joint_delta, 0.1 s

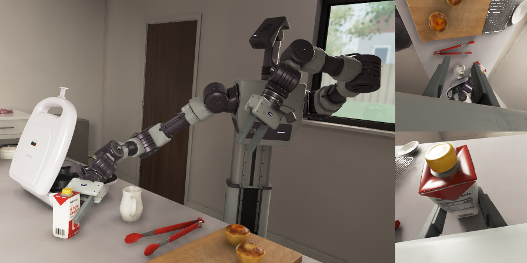R joints 158 132 -146 89 -30 -17 -125, 467 -662 48, 82 -27 -50, -32 -95 0, 55. L joints 109 2 -84 89 -68 10 -145, 495 -171 299, 13 -45 -88, 48 -75 46, 44. Torso joints 812. Camera 1408 -364 466, -99 7 -14, 5 100 8

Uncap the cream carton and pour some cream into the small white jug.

R500500500500500500500493
